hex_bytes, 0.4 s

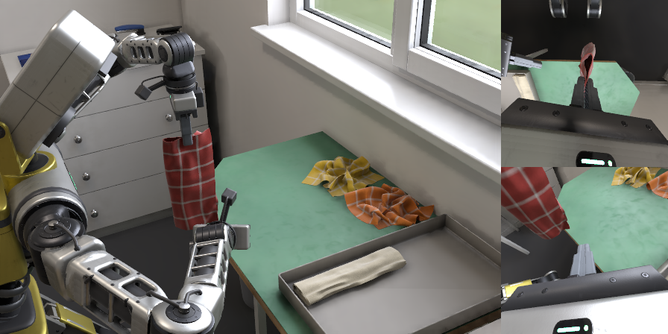R -86 770 1042, 7 53 85, 100 0 -8, 0. L -173 607 1181, 1 100 0, -23 0 97, 4. Base. Camera 875, -3 50 86, 100 5 0

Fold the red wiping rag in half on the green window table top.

800800800800800800FF48467E080C8087FFB8DF28800800800
